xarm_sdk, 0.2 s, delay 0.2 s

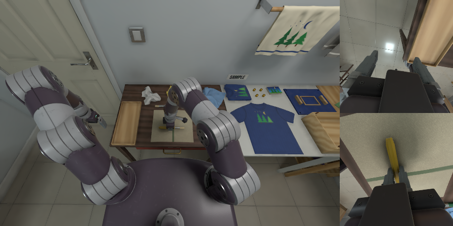R 419 -1 799, 0 0 -100, 100 -2 0, 17. L 376 438 909, 0 0 -100, 0 -100 0, 94. Base. Head 0 57. Camera 13 2 1618, 54 0 -84, 0 -100 0
right.set_servo_cartesian([419.3, -1.4, 798.5, 179.8, 0.0, 89.1])
right.set_gripper_position(152)
left.set_servo_cartesian([375.8, 437.8, 908.7, 179.9, 0.1, 0.0])
left.set_gripper_position(850)
base.move(0.0, 0.0, 0.0)
head.move(0.1, 57.3)

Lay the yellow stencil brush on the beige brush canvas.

right.set_servo_cartesian([419.0, -1.5, 798.6, 179.8, 0.0, 89.1])
right.set_gripper_position(251)
left.set_servo_cartesian([375.8, 437.9, 908.6, 179.9, 0.0, 0.0])
